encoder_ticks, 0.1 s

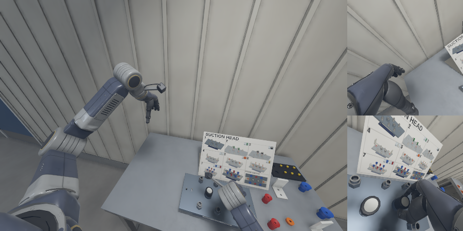R joints 51 21 -84 105 -13 -93 66, 450 -168 117, -1 0 -100, 84 -54 -1, 23, tips 16 21 124, 15 73 126, 6 44 64, -10 41 56, -22 41 51. L joints 44 89 -51 87 63 -99 32, 563 243 467, 0 0 -100, -100 0 0, 96, tips 15 12 123, 21 -106 124, 4 -106 125, -13 -107 122, -28 -104 102. Torso joints 735. Base. Camera 121 24 767, 82 21 -54, 25 -97 0
2628,2284,1093,3245,1901,993,2796,23,16,21,124,15,73,126,6,44,64,-10,41,56,-22,41,51,2545,3061,1465,3041,2760,927,2411,96,15,12,123,21,-106,124,4,-106,125,-13,-107,122,-28,-104,102,735,0,0,2048

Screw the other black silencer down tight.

2833,2299,959,3289,2015,1151,2554,27,16,18,124,15,76,126,6,44,63,-10,41,56,-22,40,51,2544,3061,1464,3039,2759,928,2411,96,15,12,123,21,-106,124,4,-106,125,-13,-107,122,-28,-104,102,735,0,0,2048
